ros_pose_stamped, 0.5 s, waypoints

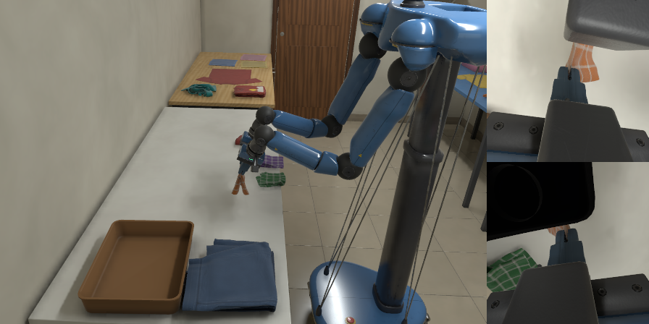R 590 -39 172, 37 0 -93, 93 0 37, 3. L 591 47 175, 35 -38 -85, -93 -1 -38, 2. Base. Camera 540 1494 950, 3 -89 -45, -100 -4 2
right_pose: {position: {x: 0.5897, y: -0.0385, z: 0.1721}, orientation: {x: 0.694, y: 0.695, z: 0.133, w: 0.134}}
right_gripper: {position: 0.0029}
left_pose: {position: {x: 0.5907, y: 0.0467, z: 0.1754}, orientation: {x: 0.658, y: -0.704, z: 0.269, w: 0.000}}
left_gripper: {position: 0.0024}
base: {forward: 0.0000, left: 0.0000, turn_left: 0.000}

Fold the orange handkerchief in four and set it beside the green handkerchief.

right_pose: {position: {x: 0.5900, y: -0.0403, z: 0.1718}, orientation: {x: 0.694, y: 0.695, z: 0.134, w: 0.134}}
right_gripper: {position: 0.0018}
left_pose: {position: {x: 0.5910, y: 0.0456, z: 0.1753}, orientation: {x: 0.658, y: -0.704, z: 0.268, w: -0.001}}
left_gripper: {position: 0.0002}
base: {forward: 0.0005, left: 0.0005, turn_left: 0.000}
